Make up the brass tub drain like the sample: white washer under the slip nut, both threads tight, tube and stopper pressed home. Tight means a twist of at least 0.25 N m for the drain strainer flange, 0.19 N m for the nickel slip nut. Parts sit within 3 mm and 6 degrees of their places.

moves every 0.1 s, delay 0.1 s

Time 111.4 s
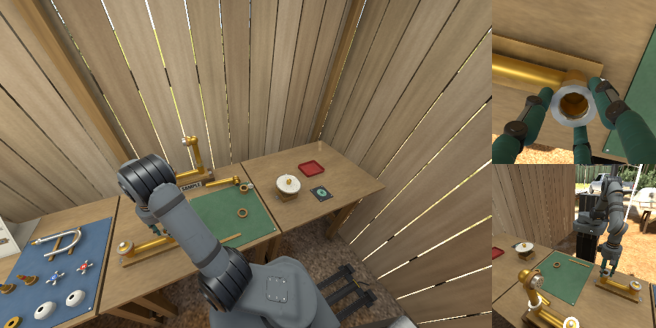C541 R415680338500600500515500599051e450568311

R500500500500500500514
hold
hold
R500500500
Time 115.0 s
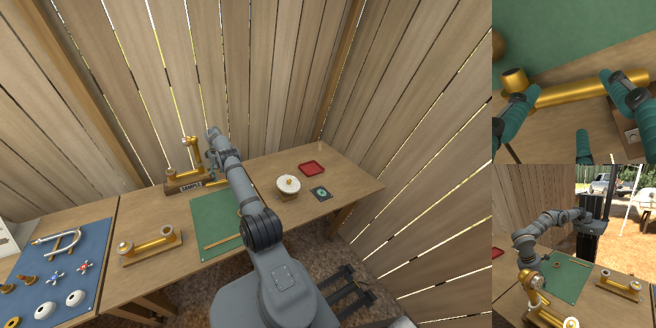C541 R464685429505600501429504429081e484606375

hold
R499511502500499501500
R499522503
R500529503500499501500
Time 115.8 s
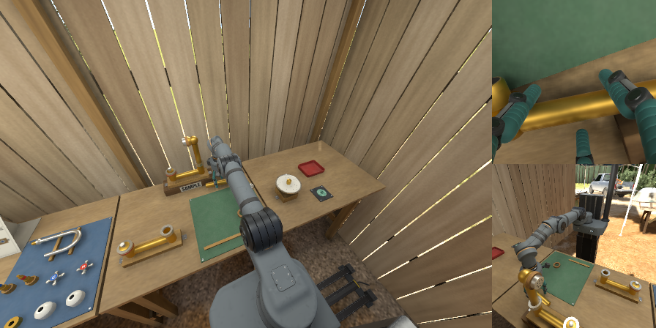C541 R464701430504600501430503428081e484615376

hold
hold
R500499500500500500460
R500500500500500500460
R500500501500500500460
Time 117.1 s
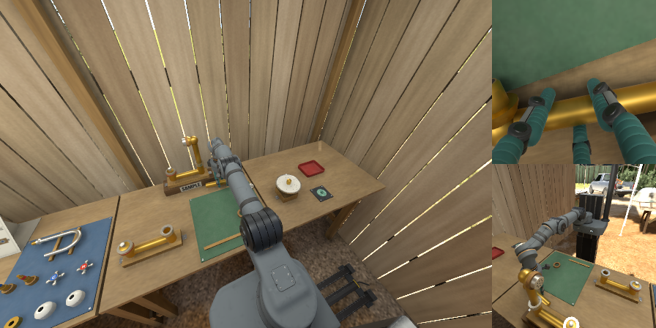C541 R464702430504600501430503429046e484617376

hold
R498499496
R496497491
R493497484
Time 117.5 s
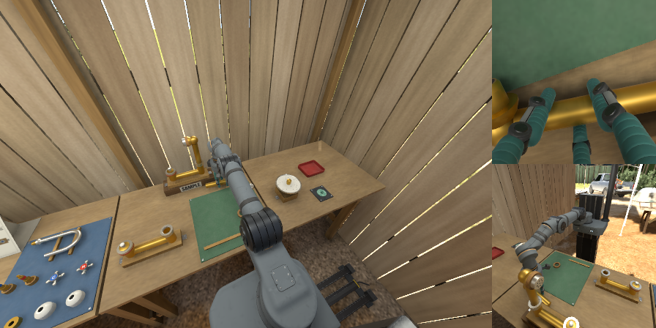C541 R464702429503600502431503428046e484615376

R491497476
R490498470
R489500467
R493502471
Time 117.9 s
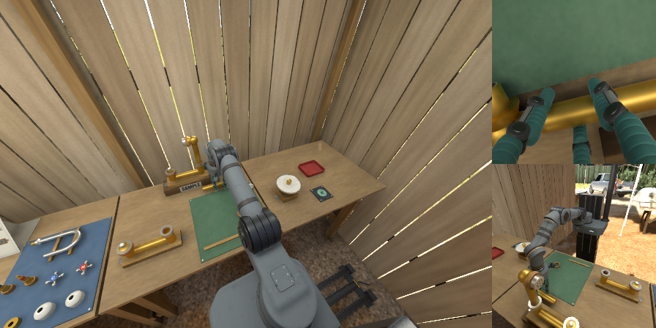C541 R460701423503600505435506424049e481602372

R496504476
R498505480
R499504483
hold
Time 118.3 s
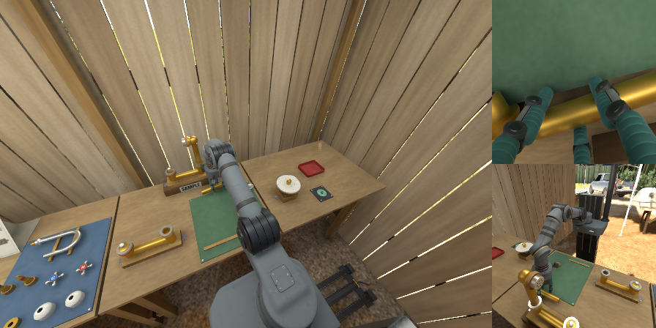C541 R458701419503600506435507424052e479598369

hold
R499504483495508500528
hold
R500503488
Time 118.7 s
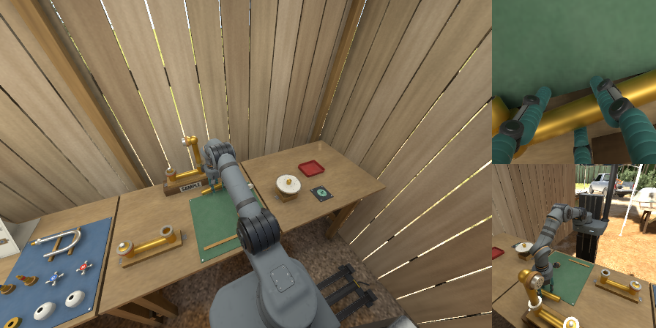C541 R458702418504600504433506426061e479598370

hold
hold
hold
R499496499
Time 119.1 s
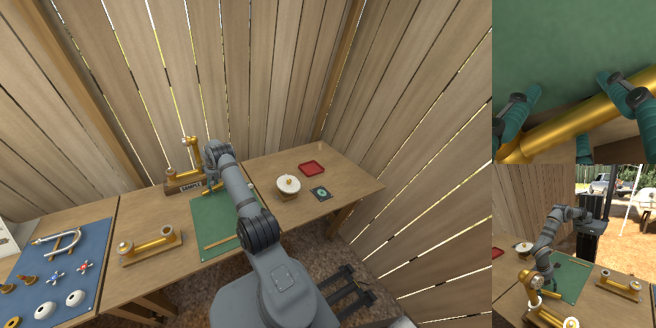C541 R458702416504600501430504429080e479599370

R499488500
R499482501499491500500
R500480500498475500500
R500483500498464500500
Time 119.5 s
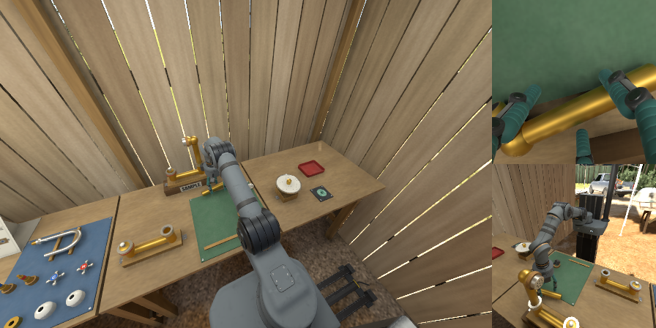C541 R458696417504600501438503421080e479596370

R499488500498458500500
R499491499497456499500
R499492499497455500500
R500493499497455500500
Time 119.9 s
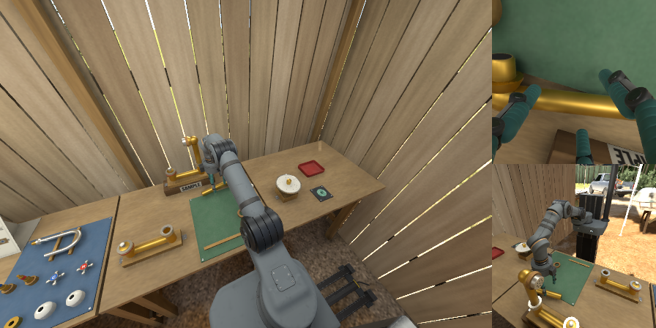C541 R458691416504600499499500400080e481594370

R501493499497455500500
R500492498497455501500
R499492498497455501500
R500492498498458501500
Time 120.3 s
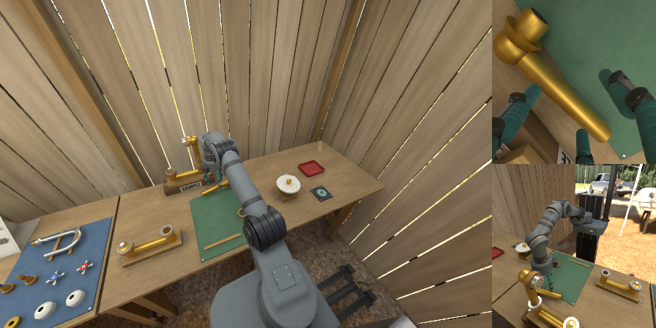C541 R458687416504600498563496422080e482594370

R499493496498463501500
R500496496498471501500
R499501497499481501500
R500503498499490500500
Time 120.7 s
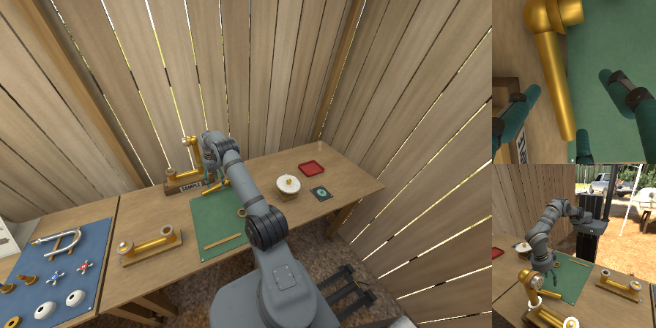C541 R457685415504600497593495464080e483592369

hold
hold
R500500500500500500500
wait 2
R497500501501495500500
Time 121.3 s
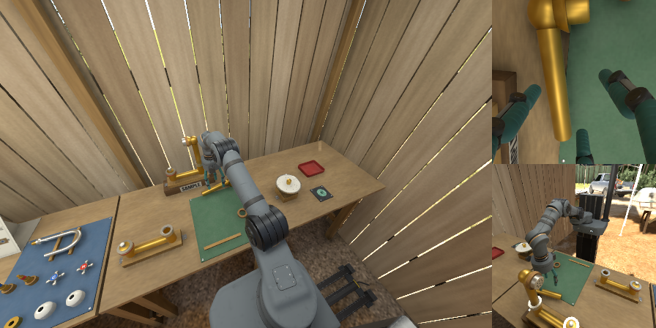C541 R457686414504600496595495469080e483593369

R494500501502489500500
R492500500502487500500
R493501500502487500500
R493501500502487500500
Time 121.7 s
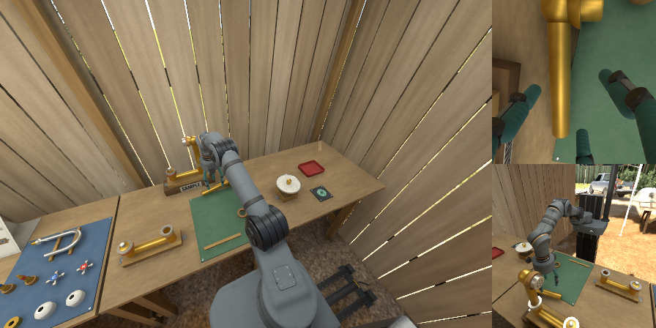C541 R455686414505600499598495482080e482592369

R493503501501487500500
R493514502501487500500
R494528502502488500500
R497533501502493500500
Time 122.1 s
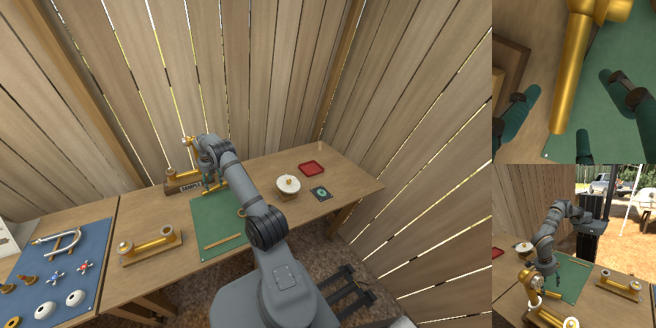C541 R452689415505600502600495502080e479594368

R501531501
R502523501
R501514501
R500506501
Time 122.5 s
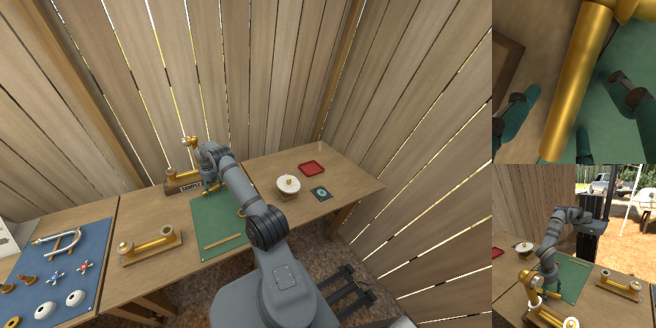C541 R452702415505600503599495509080e478601369

R500505501500500499460
R500505501500500499460
R501505501501500499460
R501505503502500499460
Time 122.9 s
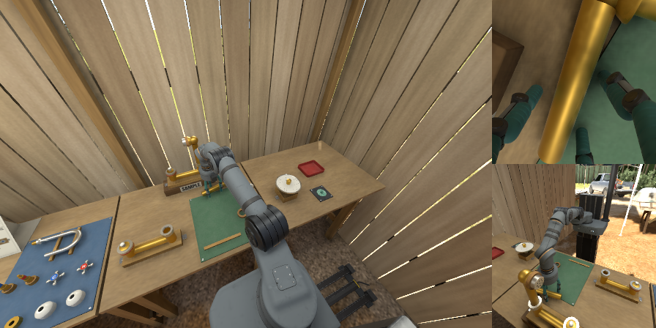C541 R451702415504600501600496509074e478603370

hold
hold
hold
hold
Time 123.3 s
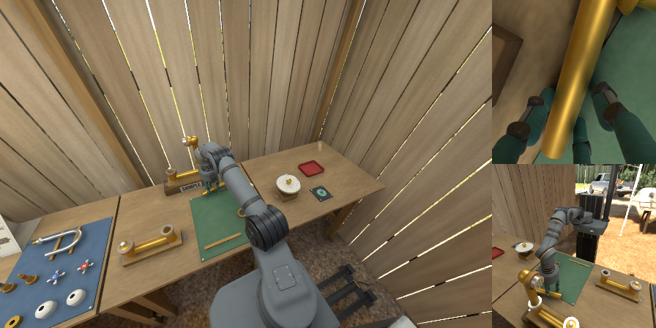C541 R451702415503600501599496510047e478602371

hold
hold
R503496505
R503483504503500498500
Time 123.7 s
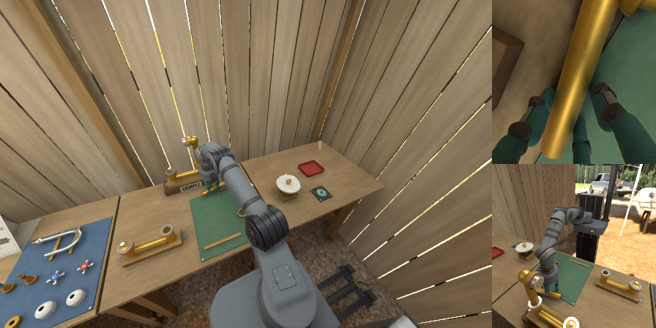C541 R451702415503600501600497509046e478602371

R498464496505496500500
R496451488509493502500
R493452482512490502500
R491460478514488502500
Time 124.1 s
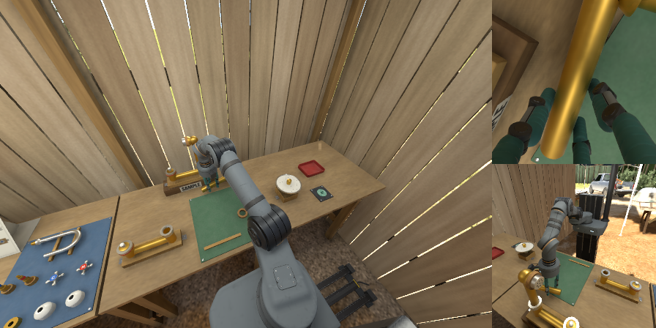C541 R451689413501599511599497514046e481587364

R489467474516486501500
R489470472517485500500
R490475472517487499500
R490480474517488499500
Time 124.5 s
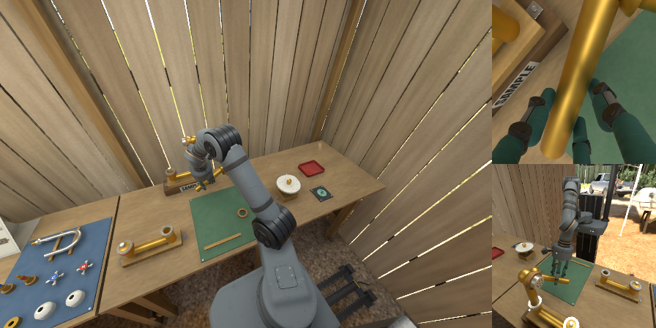C541 R446673402493594535594494534046e486567346

R489484476517488498500
R489485475517488498500
R488484472519488497500
R487484468522487496500
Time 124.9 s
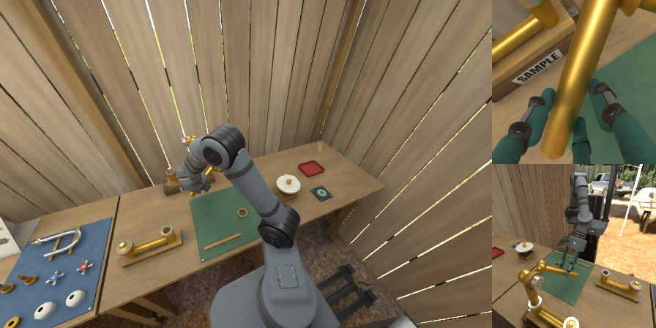C541 R442665390485582556585482549046e489562332

R484485465524487495500
R483487464525488494500
R483489463525489492500
R483490461526490491500
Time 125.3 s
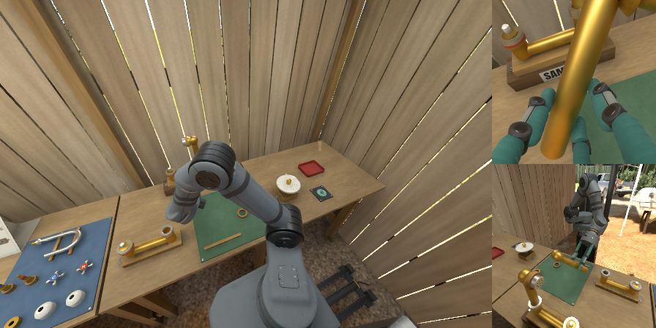C541 R436659376477559578573458554046e483565316

R483492459526492491500e463532452
R483493458525494491500
R483496457524496491500
R481499455523496491500
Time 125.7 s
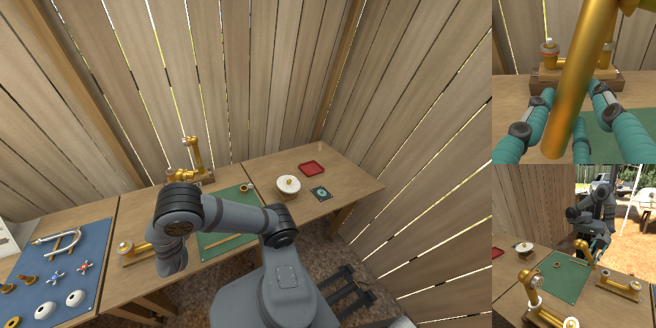C541 R428655358471528591559430540046e467578296

R480502458520498493500
R482503466515499495500
R486503483509499496500
R490503499504499498500
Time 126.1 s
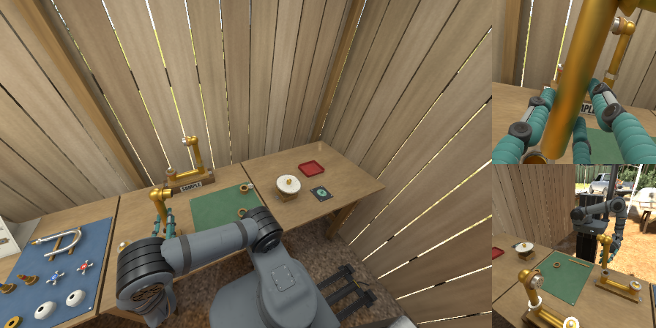C541 R420655340469502595550415518046e453596275

hold
R499500502
R500499500500500500500
hold
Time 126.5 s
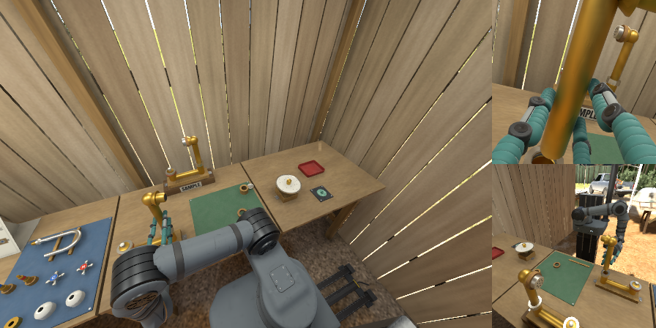C541 R417656339468500595548414516046e451599274

R499501500
R498508500502500501500
R496514499504500501500
R497510499
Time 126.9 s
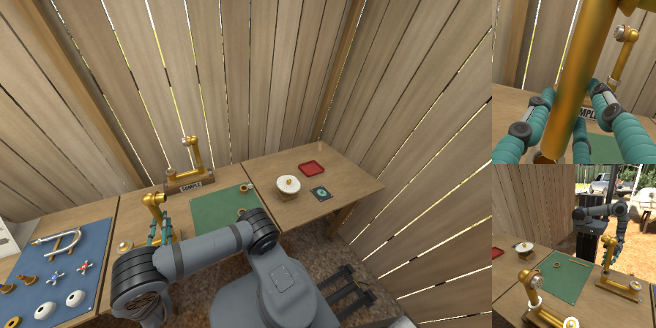C541 R416658339469498595549414515046e449601274

hold
hold
hold
R500500499501500500500
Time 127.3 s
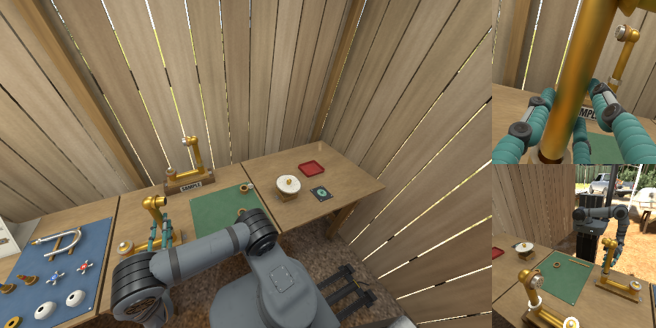C541 R416660339469496595549414513046e448605274

R499502500
R499504500
R500505500
R501505500
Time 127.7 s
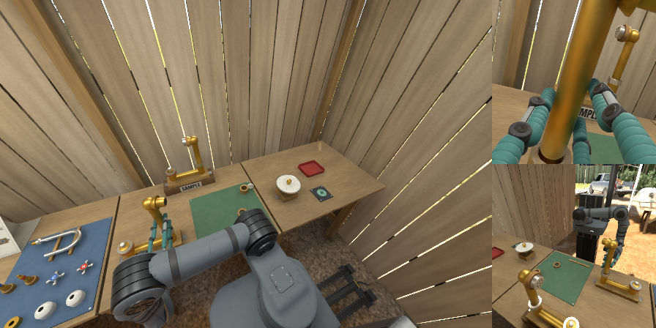C541 R416661339469495595549414512046e447607273

R501505500
R500505500
R500505500
R500505500
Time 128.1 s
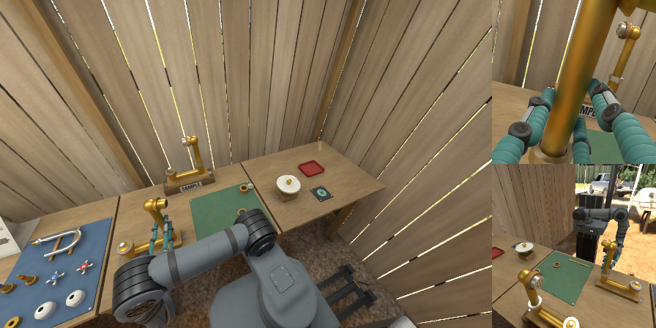C541 R416664339469495595549413512046e447609273

R500505500
R500505500
R500505500
R501505500
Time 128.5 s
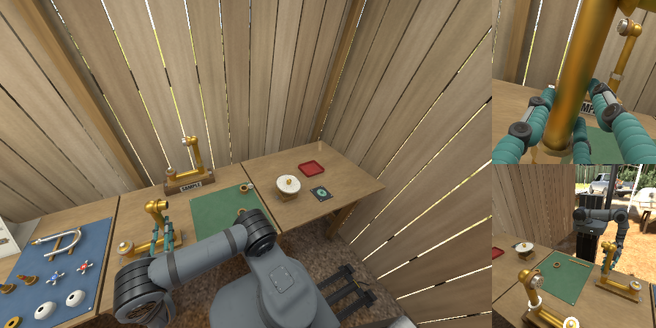C541 R416666339469495595549414512046e446612273

R501505500
R500505500
R500505500
R500505500
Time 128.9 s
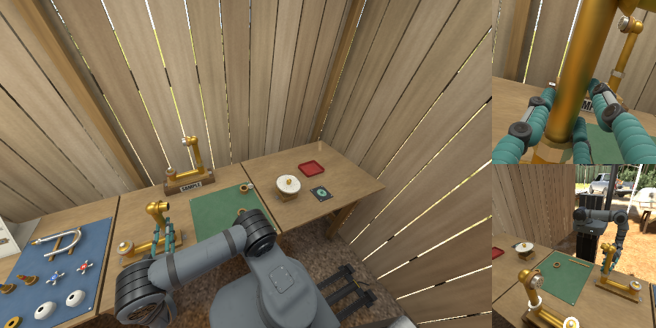C541 R416669339469495595549414512046e446614272

R500505499
R500500500
hold
hold
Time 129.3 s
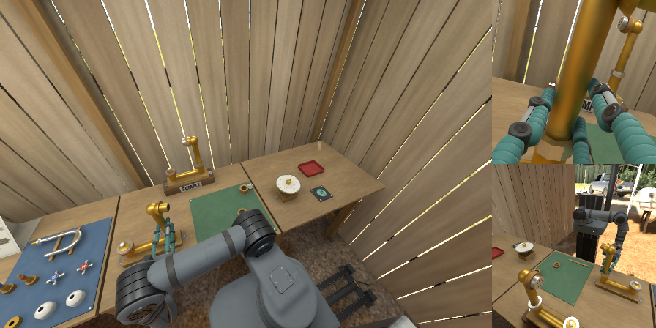C541 R416669339469495595549413512046e445615273

hold
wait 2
R500501499
R500503499
R500505499
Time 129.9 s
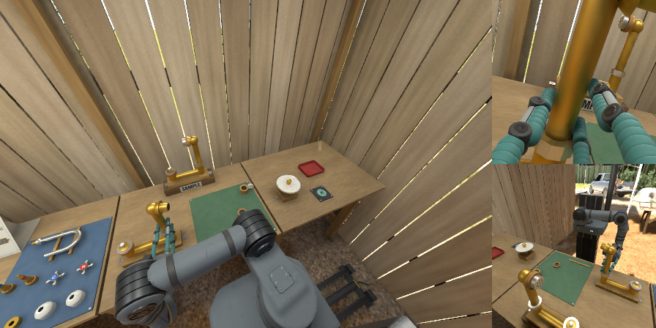C541 R416669339469495595549414512046e445615272

R500500500
hold
hold
hold
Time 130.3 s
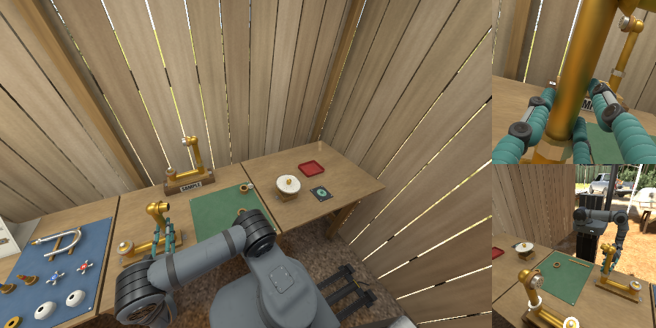C541 R416669339469496595549413512046e446614272

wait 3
R500502500
R500504499
R500500500
hold
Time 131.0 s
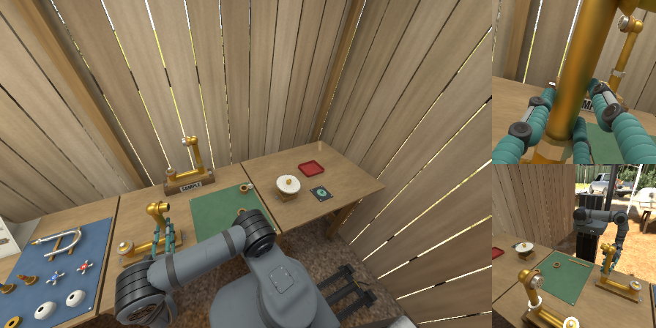C541 R416669339469495595549414511046e445615272

hold
hold
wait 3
R500501500
R500503500
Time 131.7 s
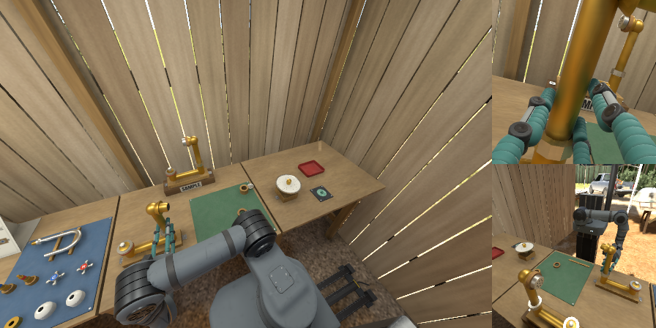C541 R416669339469495595549413512046e445615272

R500505500
R500500500
hold
hold
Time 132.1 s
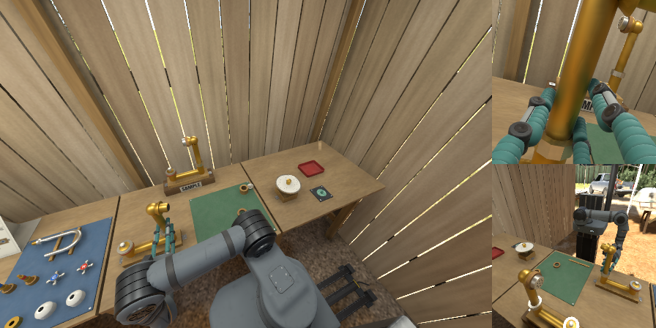C541 R416669339468495595549413512046e445615272

hold
hold
hold
R500499500500500500510
R500499500500500500505
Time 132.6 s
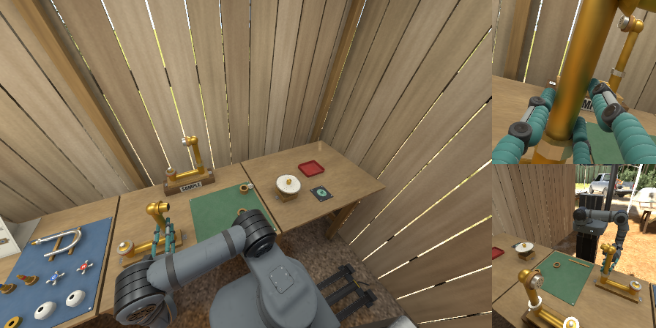C541 R416669339469495595549413512046e445615272

R500499500
R500500500500500500504
R500497500
R500495500
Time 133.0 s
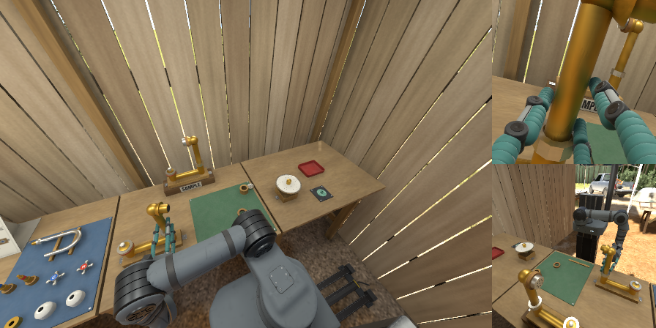C541 R416669339469495595549413512052e445614272

R500494500
R500494500
R500496500
hold
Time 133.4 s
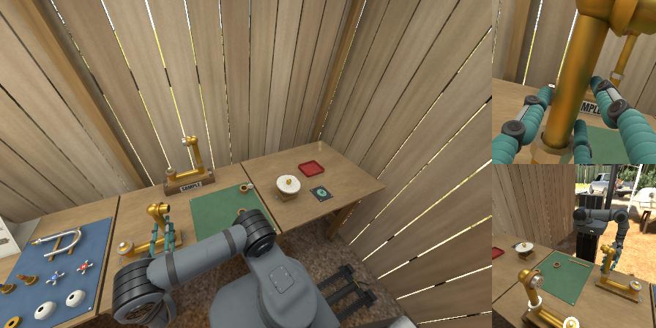C541 R416666339469496595549413512054e446612272

hold
hold
hold
hold
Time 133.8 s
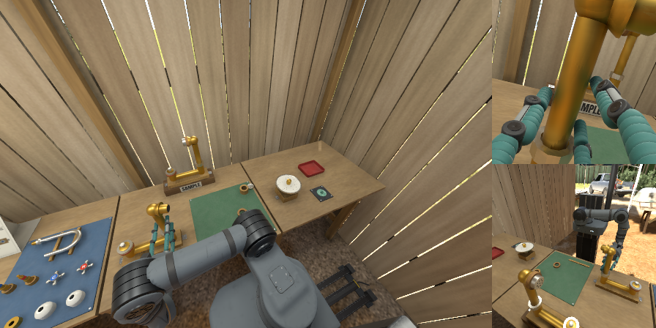C541 R416666339469495595549413512054e446611272

R500500500500500500508
hold
hold
hold
R500500498
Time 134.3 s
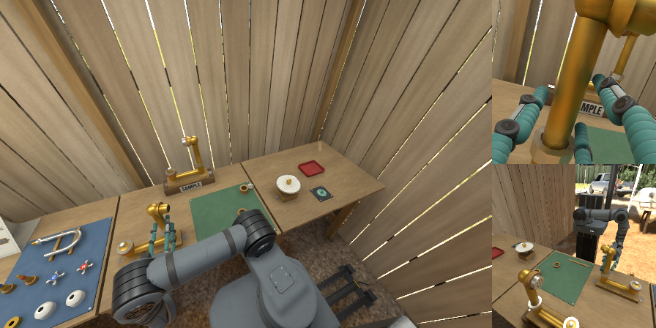C541 R416666339469495595549413512062e446611272

R503497490
R507495480499500501500
R515492472493500507500
R523491470486500515514
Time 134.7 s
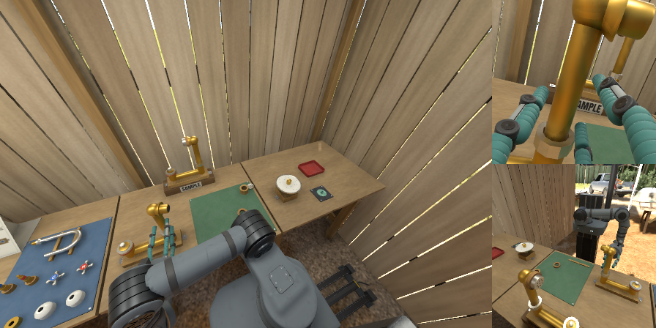C541 R418665333468497595550415514062e447610268

R530494486479502523500
R532498504473505530500e542460519
R529501514470508533500
R526503515470510533500
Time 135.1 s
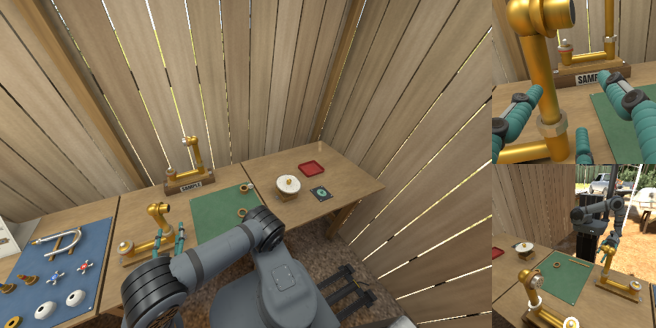C541 R431663329469518593578449536076e463595267

R523503513470513532500e531461531
R521503512470516531500e529461532
R520503513471519530500e528464533
R520503514471521529500e528464535
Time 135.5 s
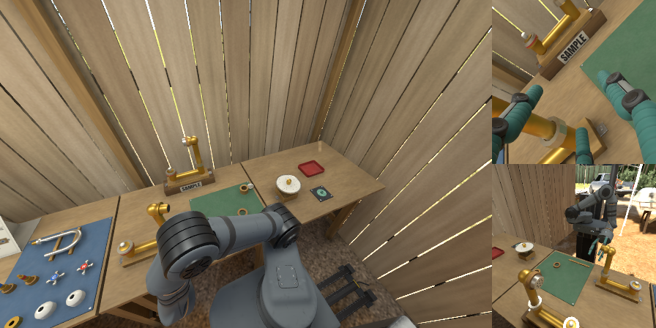C541 R441664335472546584596508528076e478577281

R519504513471524527500
R519504513472527525500
R519503512473529523500
R519504512473530521500
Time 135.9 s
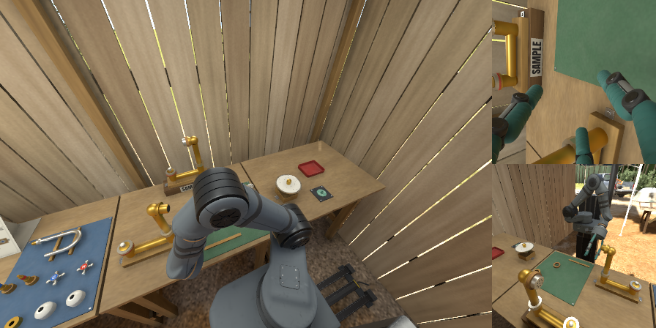C541 R450666341478569569585548478076e491564297

R518504513474532519500
R519504513475534517500
R520505513476535514500
R520505513476536512500
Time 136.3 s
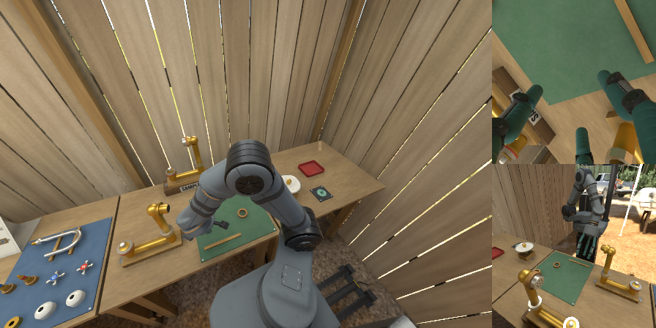C541 R459668346486587546544548424076e504558310

R520506514477537509500
R522506515478538506500
R524507515479539504500
R526508516481537502500
